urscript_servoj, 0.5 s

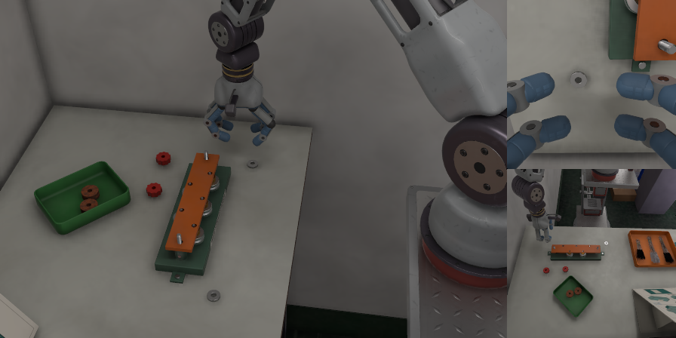R joints 38 44 108 1 28 -39, 648 -323 93, -1 1 -100, 100 1 -1, 44, tips 18 -35 135, 18 26 130, -18 26 131, -18 -25 131. Torso joints 506. Base. Camera 441 735 972, 13 -73 -67, -99 -16 -2
servoj([0.6594, 0.7765, 1.8893, 0.0121, 0.4908, -0.6761])
rq_move(165)
set_thumb([0.018, -0.035, 0.135])
set_index([0.018, 0.026, 0.130])
set_middle([-0.018, 0.026, 0.131])
set_ring([-0.018, -0.025, 0.131])
set_torso([0.506])
set_base([0.000, 0.000, 0.0000])

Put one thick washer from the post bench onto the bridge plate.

servoj([0.7240, 0.8982, 1.8356, 0.0058, 0.4220, -0.7350])
rq_move(184)
set_thumb([0.018, -0.028, 0.132])
set_index([0.018, 0.022, 0.130])
set_middle([-0.018, 0.022, 0.130])
set_ring([-0.018, -0.022, 0.130])
